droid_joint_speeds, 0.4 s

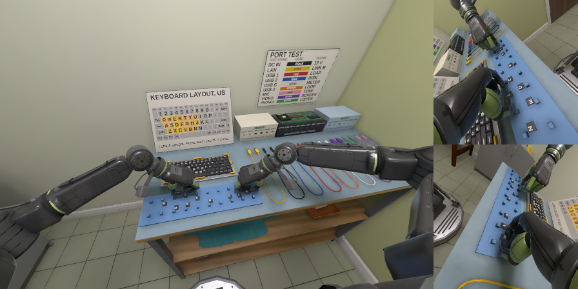R joints 92 65 -111 113 110 -42 -47, 397 -199 3, 1 0 -100, 17 98 0, 3, tips 18 33 107, 18 59 108, 7 43 69, -9 40 61, -21 40 55. L joints 65 36 -72 101 91 -65 -33, 427 37 19, -1 0 -100, 2 100 0, 11, tips 17 -28 107, 18 -66 108, 6 -43 74, -10 -40 66, -22 -39 60. Torso joints 362. Base. Camera 106 -18 515, 75 -16 -64, -20 -98 0

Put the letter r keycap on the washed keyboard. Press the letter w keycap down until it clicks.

[0.07, 0.03, 0.05, 0.04, 0.02, -0.09, 0.05, 1.00, 0.000, 0.000, 0.000, 0.000, 0.000, 0.000, 0.000, 0.000, -0.010, -0.002, 0.002, -0.011, -0.002, 0.002, -0.007, 0.00, 0.00, 0.00, 0.00, 0.00, 0.00, 0.00, 0.88, 0.000, 0.000, 0.000, 0.000, 0.000, 0.000, 0.000, 0.000, 0.000, 0.000, 0.000, 0.000, 0.000, 0.000, 0.000, 0.000, 0.000, 0.000, 0.000]
